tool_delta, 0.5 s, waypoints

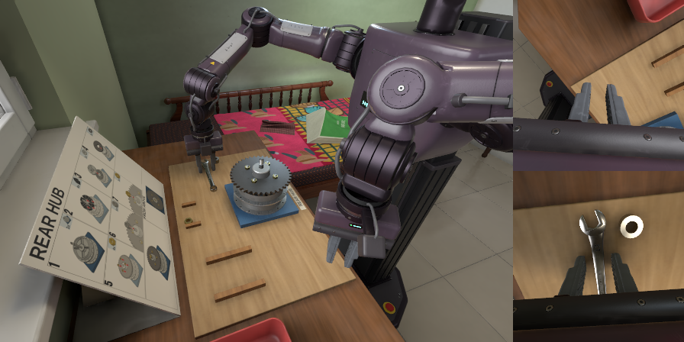R -153 526 690, 0 100 0, 94 0 33, 33. L 151 384 260, 0 100 0, -96 0 29, 19. Base. Camera 552, 1 61 79, 100 -2 0

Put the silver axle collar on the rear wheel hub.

R500500501500500500474 L500500500500500500500 B500500500
